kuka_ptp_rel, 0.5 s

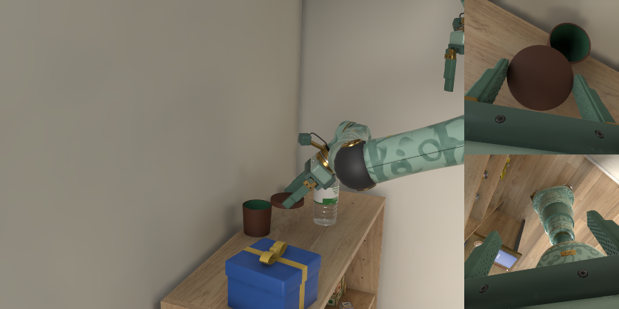R joints 120 1 -94 73 -100 117 -147, 409 48 1445, 0 0 -100, 0 -100 0, 110. L joints 58 46 -67 85 62 -113 -46, 548 434 1169, 32 61 -72, 88 -47 0, 81. Torso joints 580. Camera -639 1014 1663, 90 -33 -28, -34 -94 0

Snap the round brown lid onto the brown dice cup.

R: PTP_REL {A1 0.00, A2 -0.09, A3 -0.03, A4 -0.12, A5 0.00, A6 0.02, A7 -0.05}
L: PTP_REL {A1 0.47, A2 -0.13, A3 0.08, A4 -3.38, A5 -1.31, A6 3.23, A7 -3.11}
L: GRIP(71.5)
